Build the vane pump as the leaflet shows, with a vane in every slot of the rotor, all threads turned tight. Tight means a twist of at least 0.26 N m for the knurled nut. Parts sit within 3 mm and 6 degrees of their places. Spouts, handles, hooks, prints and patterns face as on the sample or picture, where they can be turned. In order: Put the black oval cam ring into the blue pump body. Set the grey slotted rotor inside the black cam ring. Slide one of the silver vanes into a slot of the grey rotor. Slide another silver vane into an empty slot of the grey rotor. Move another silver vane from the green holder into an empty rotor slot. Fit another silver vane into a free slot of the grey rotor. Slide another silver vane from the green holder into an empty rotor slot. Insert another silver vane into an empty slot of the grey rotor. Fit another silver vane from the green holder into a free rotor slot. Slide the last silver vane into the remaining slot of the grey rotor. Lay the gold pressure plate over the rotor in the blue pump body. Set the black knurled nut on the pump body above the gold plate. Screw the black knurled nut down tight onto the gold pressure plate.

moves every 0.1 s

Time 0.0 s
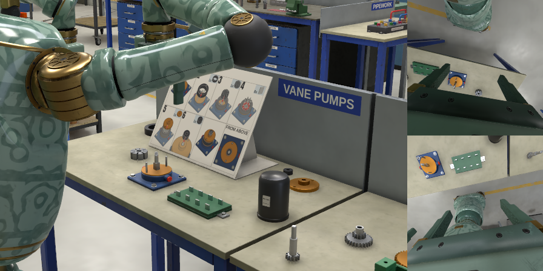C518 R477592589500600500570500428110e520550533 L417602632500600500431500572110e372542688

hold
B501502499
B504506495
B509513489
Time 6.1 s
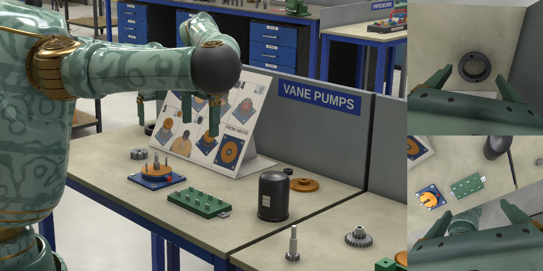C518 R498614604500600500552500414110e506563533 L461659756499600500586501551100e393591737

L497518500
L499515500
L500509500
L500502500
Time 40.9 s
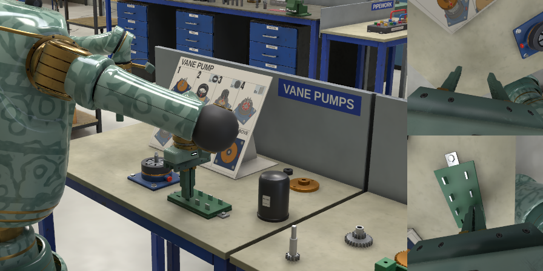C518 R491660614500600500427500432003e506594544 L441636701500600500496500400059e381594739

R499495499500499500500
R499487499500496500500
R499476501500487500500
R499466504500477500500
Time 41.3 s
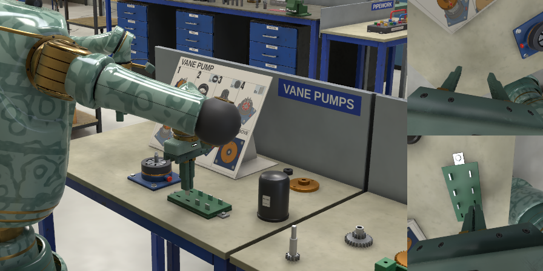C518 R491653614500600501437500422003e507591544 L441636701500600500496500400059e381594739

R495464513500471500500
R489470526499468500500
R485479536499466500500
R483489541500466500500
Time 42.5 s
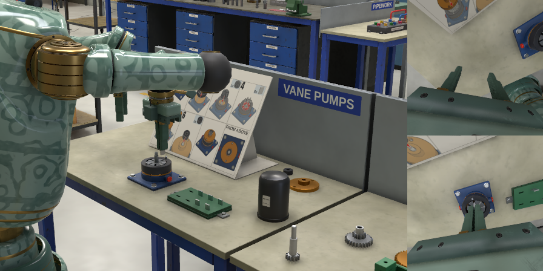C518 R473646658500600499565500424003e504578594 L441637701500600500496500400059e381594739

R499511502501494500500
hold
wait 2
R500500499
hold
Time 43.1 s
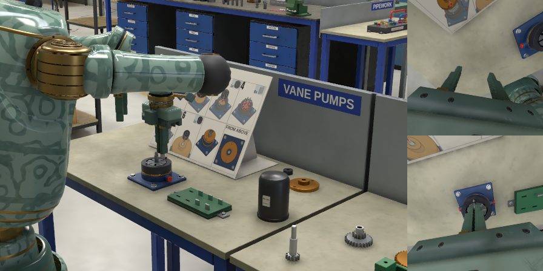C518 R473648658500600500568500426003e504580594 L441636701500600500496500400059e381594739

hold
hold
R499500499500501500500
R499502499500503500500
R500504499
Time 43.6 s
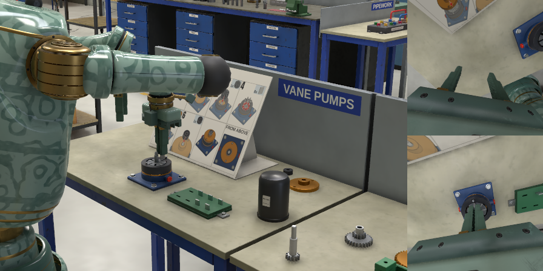C518 R473649658500600500566500425003e504581594 L441637701500600500496500400059e381594739

R500504499
R500504500
R500505500
R500505500
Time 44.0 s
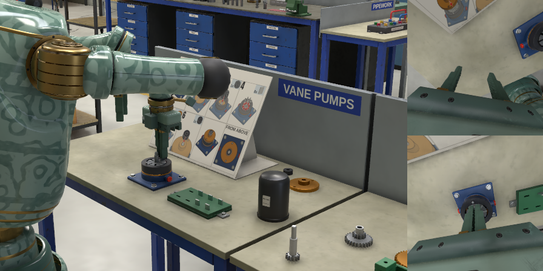C518 R473651658500600500566500425003e504582594 L441637701500600500496500400059e381594739

R500505500
R500505500
R500505499
hold
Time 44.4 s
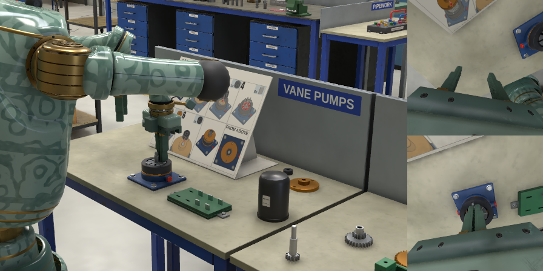C518 R473653658500600500566500425003e504583594 L441637701500600500496500400059e381594739

R500501499
hold
hold
R500500500500500500511
hold
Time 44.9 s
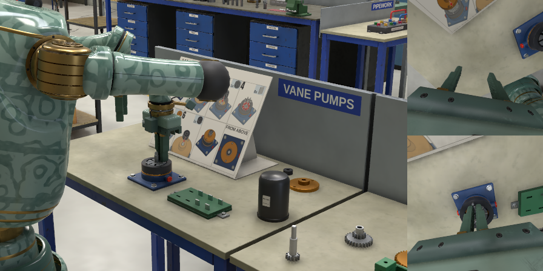C518 R473653658500600500566500425014e504583594 L441636701500600500496500400059e381594739

hold
hold
R499498499500501500500
R499491499500504500500
R501482498500508500500
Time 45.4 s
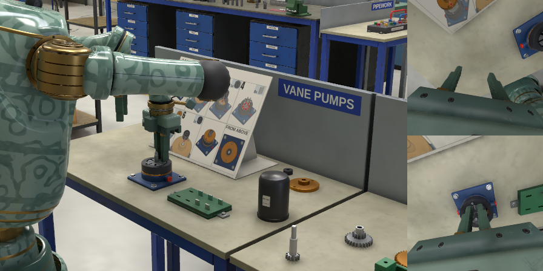C518 R473651658500600500564500423014e504582594 L441637701500600500496500400059e381594739

R505474493500518500500
R510472485500527500500e509492482
R517481475500533500500e511499471
R522494468500534500506
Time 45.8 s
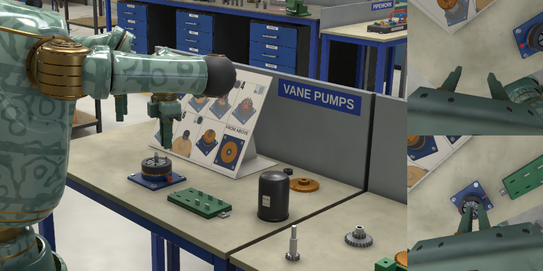C518 R477641652500600500532500405014e507579586 L441637701500600500496500400059e381595739

R524505464500534500500
R524512464500535500500
R523516466499535500500
R523518466499534500500
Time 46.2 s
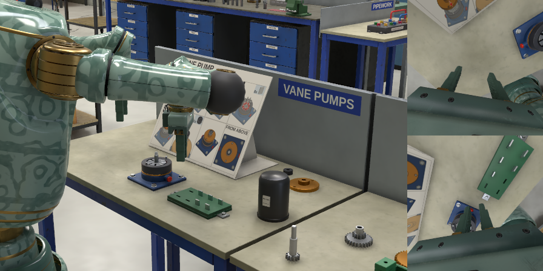C518 R488646637500600500480500402020e510584568 L441636701500600500496500400059e381594739

R523519466500534500500
R521520468500533500500
R517520474500530500500
R513520481500524499500e493516479
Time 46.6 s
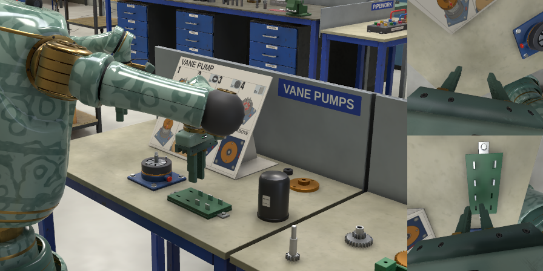C518 R497654623500600501436500423020e509590553 L441636701500600500496500400059e381594739

R507516490500514499500
R501512496499506500500
R499506500
R499503501500500500500
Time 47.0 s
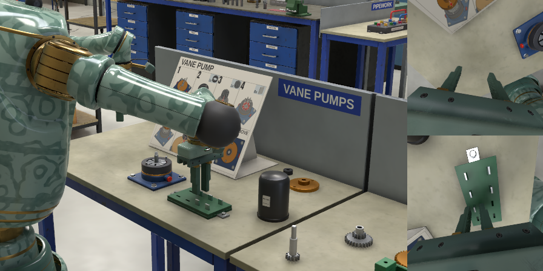C518 R499660621500600500426500432020e507594550 L441637701500600500496500400059e381594739

hold
hold
R500499500500500500481
hold
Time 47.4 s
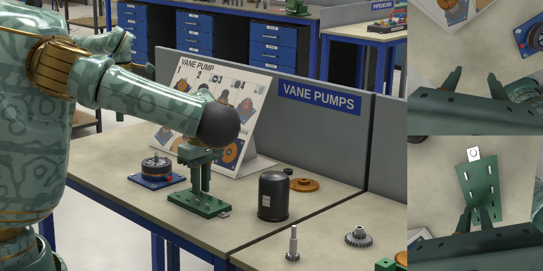C518 R499660621500600500426500432006e507594550 L441636701500600500496500400059e381594739

hold
hold
hold
R499494499500501500500
R499486499500502500500
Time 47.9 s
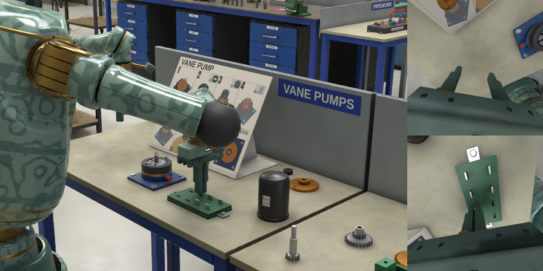C518 R499659621500600500426500433003e508594550 L441637701500600500496500400059e381594739

R498476501500506500500
R497465505500511500500
R490463513500514500500
R481468525500516500500
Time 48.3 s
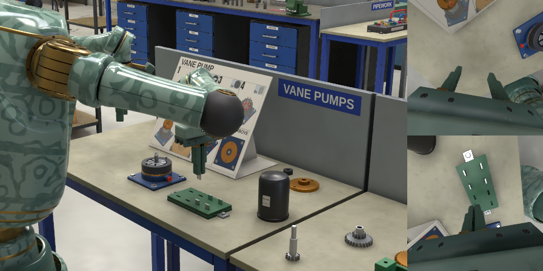C518 R497646623500600500417500444003e509589552 L441636701500600500496500400059e381594739

R474477534500517500500
R471485539500517500500
R470490540500517500500
R469492540500517500500e491508549
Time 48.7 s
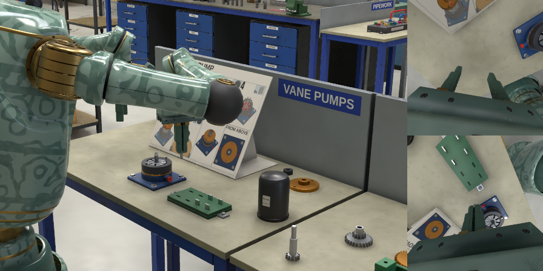C518 R485639639500600499406500467003e509588572 L441637701500600500496500400059e381594739

R469494541501517500500e488507548
R469497541501517500500e486500547
R473506534501516500500e486499538
R480519524501515500500e487506525
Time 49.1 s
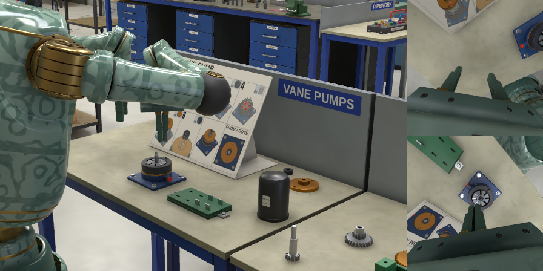C518 R472639656500600499400500492003e503589592 L441636701500600500496500400059e381594739

R489525513501512500500
R497522505501507500500
R500514500e499505499
R500505499500501500500
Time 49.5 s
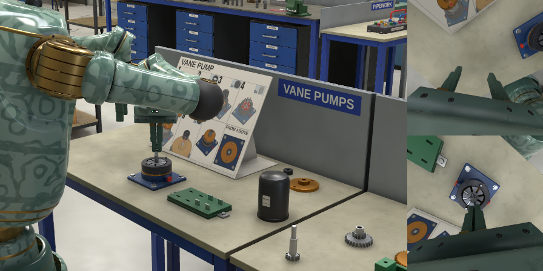C518 R469648660500600500400500504003e500594595 L441637701500600500496500400059e381594739

R500500499
hold
hold
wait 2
R500500500
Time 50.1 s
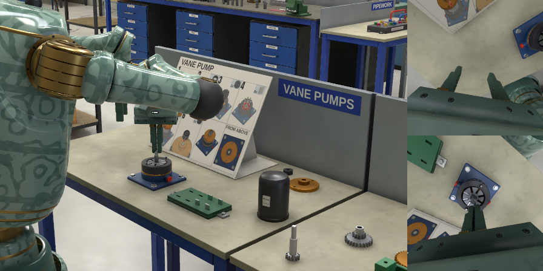C518 R469648660500600500400500505003e500593595 L441636701500600500496500400059e381594739

R500502500500501500500
R500503499500503500500
R500504499
R500504500
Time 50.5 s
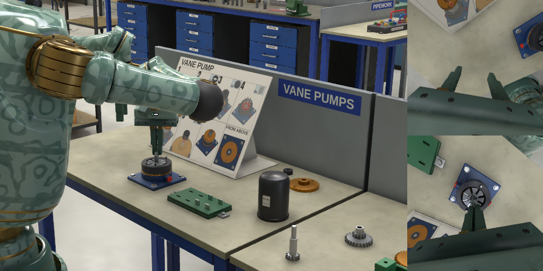C518 R470649659500600500400500507003e500594594 L441636701500600500496500400059e381594739

R500504500
R499504499
R499505499
R500505500
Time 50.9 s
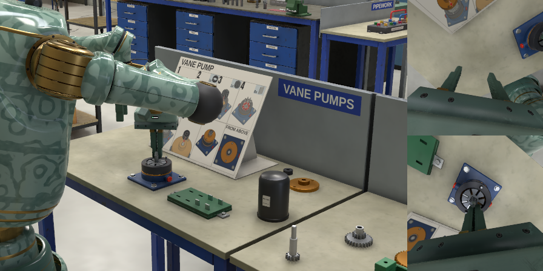C518 R469652659500600500400500507003e500596594 L441636701500600500496500400059e381594739

R500504500
R500503500
R500502500
hold
hold
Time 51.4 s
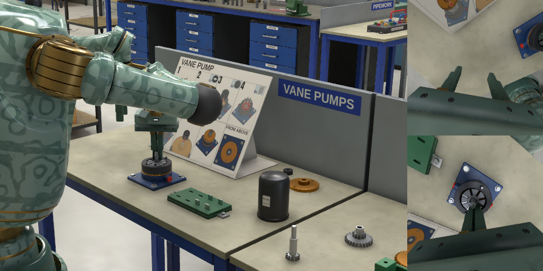C518 R470653660500600500400500507003e500596594 L441636701500600500496500400059e381594739

R499500499500500499511
hold
R499500500500500500500
hold
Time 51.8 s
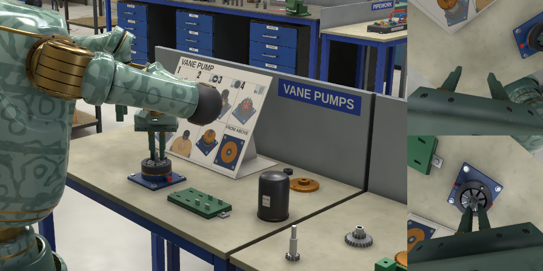C518 R470653659500600500400500507013e500596594 L441636701500600500496500400059e381594739

R499498500
R500489500500498500500
R501477498500495500500
R505466490500490500500
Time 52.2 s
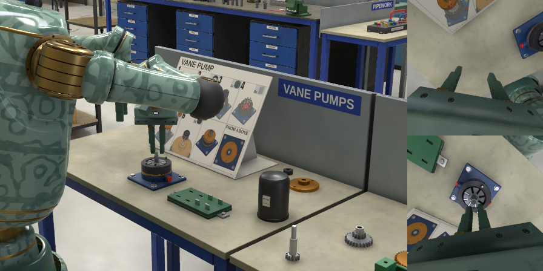C518 R470646659500600500400500502014e501593594 L441637701500600500496500400059e381594739

R510463479500485500506
R518474465500483500500
R523491455499483500500e518490453
R525505450499482501500
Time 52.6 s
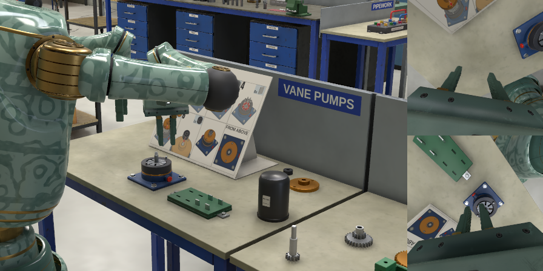C518 R478638643501600500403501477020e508584581 L441637701500600500496500400059e381594739

R526513450499482501500
R525517450499482500500
R524519451500482500500
R524521452500483500500
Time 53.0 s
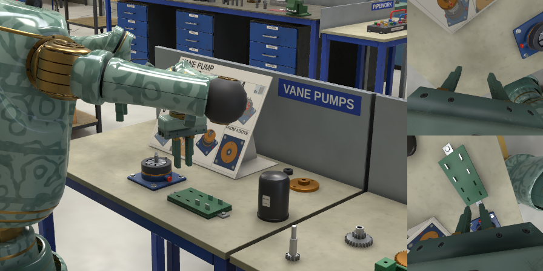C518 R489646622500600501413500451020e511584556 L441636701500600500496500400059e381594739

R523523454499483500500
R519526462499484500500
R514527472500487499500
R507523485500492499500
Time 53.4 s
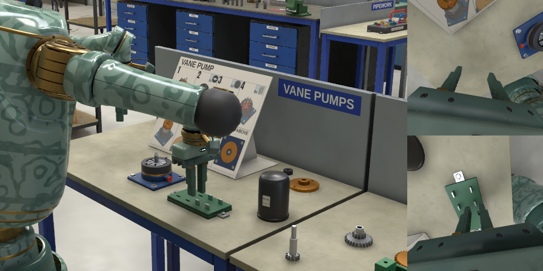C518 R497657608500600501425500434020e507585539 L441636701500600500496500400059e381594739

R502516495499496500500
R500508500
R500503500
hold
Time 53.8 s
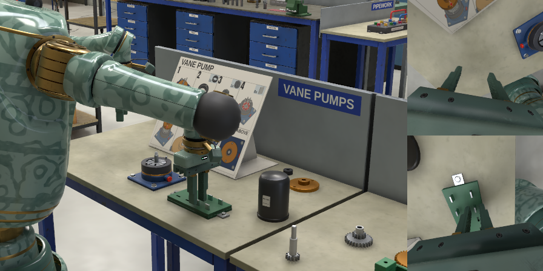C518 R497660607500600500426500432020e507587538 L441636701500600500496500400059e381594739

hold
R499499500500500500481
hold
hold
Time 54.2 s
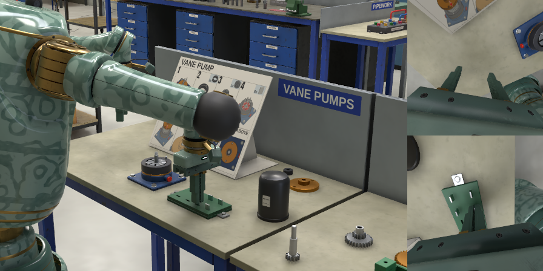C518 R497660607500600500426500432003e507587538 L441636701500600500496500400059e381594739

R500494500
R500486500
R499474502
R497464505
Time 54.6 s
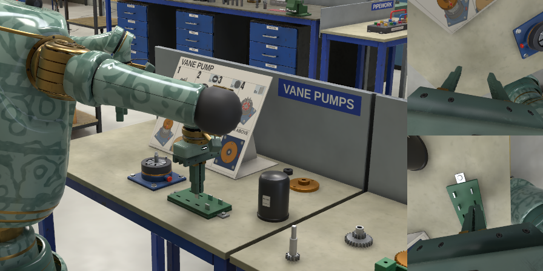C518 R497652608500600500426500432003e507584538 L441636701500600500496500400059e381594739

R491462514
R483468527500500500500
R477476538
R474484542
